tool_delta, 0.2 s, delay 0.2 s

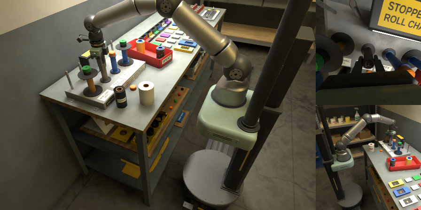R -298 556 928, 0 100 0, 13 0 99, 32. Base. Camera 1546, -1 67 74, 100 1 0

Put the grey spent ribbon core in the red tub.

R500500491500500500494 B500500500
